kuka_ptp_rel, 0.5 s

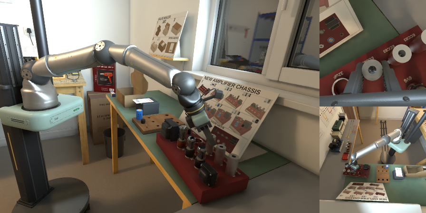R joints -7 68 -39 47 61 50 -46, 856 -62 107, 51 12 -85, 23 -97 0, 29. Torso joints 482. Base. Camera 818 -646 411, -24 91 -33, 96 28 6

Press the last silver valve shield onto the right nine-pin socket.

PTP_REL {A1 -0.05, A2 0.33, A3 0.44, A4 0.47, A5 0.18, A6 -0.77, A7 -0.48}
GRIP(0.0)
